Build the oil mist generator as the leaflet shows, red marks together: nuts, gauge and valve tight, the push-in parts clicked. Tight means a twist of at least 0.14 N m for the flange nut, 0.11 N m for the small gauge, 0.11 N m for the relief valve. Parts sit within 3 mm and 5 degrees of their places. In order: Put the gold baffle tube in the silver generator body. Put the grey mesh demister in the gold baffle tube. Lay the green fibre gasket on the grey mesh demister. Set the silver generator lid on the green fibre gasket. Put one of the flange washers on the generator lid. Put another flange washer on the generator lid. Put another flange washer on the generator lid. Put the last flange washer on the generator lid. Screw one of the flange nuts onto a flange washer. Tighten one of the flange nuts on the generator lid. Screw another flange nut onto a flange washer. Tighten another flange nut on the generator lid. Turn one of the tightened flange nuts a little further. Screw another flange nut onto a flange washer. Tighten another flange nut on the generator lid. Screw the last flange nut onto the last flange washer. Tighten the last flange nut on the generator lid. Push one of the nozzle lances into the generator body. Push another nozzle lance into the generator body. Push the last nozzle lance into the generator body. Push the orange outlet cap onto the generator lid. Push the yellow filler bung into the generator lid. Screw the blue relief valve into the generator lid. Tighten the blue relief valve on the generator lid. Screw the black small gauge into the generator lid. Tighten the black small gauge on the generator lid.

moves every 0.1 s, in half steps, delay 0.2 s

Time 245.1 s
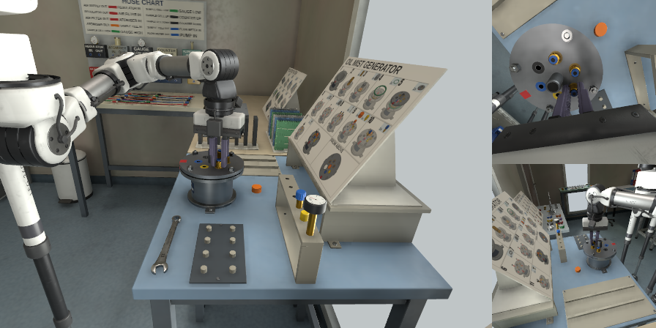C524 R486573407501600500598500480014e414526459

R500498498
hold
hold
hold
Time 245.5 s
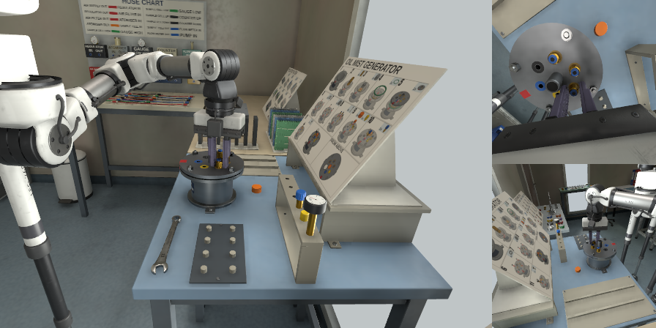C524 R486573407500600500598500480021e414526459

hold
R500494500
R500486500
R500476500
R502468502498502500500
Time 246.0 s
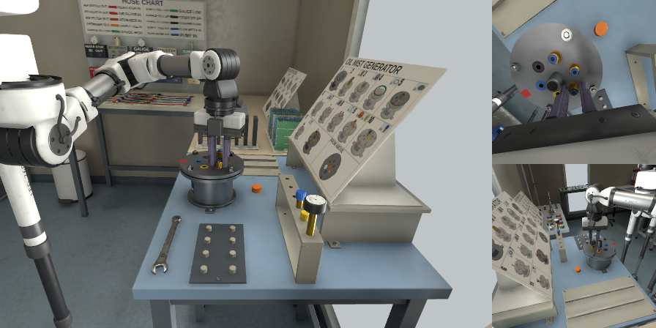C524 R486572407500600500598500480021e414525459

R508456506496504500500
R518452515492506502500
R539476529488510506500
R559508544482514507519e536526501
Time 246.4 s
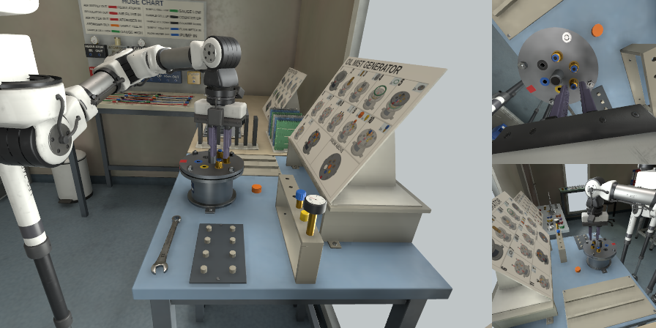C524 R486566407500600499598500479021e414523458

R574530555480516509500e538514497
R576538561480516507500e546516494
R572550557478518507500e554540496
R564566548476518507500e558558496
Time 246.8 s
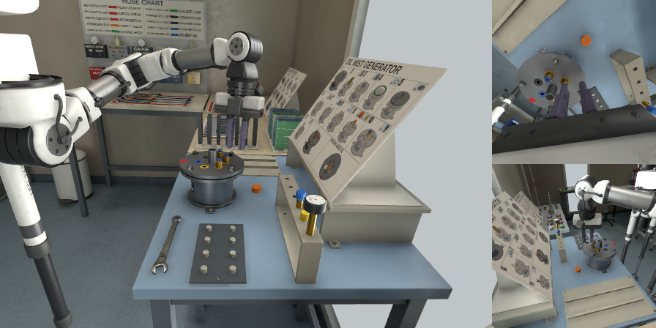C524 R497565416494599487595502470025e421526458

R549582536482516505500
R531588521490510504500
R514574508494506502500
R504552502496504502500
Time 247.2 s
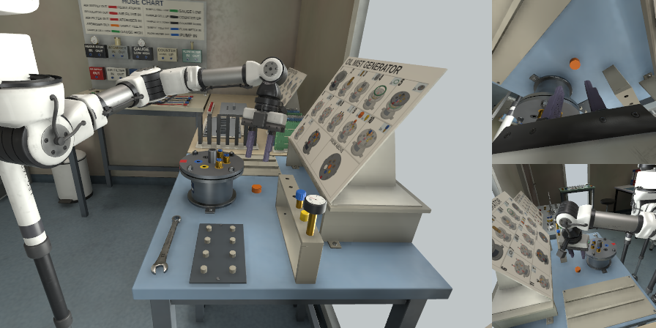C524 R511577426487595472591500458040e432536457

R500528500
hold
hold
hold
